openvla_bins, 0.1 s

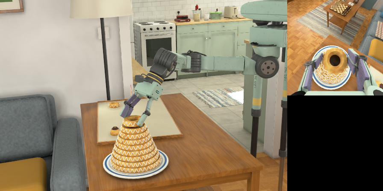R -38 80 1217, -48 87 -14, -69 -28 67, 72. Base. Camera 614, -5 -96 -29

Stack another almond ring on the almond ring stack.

128 130 128 128 128 128 147 128 128 128
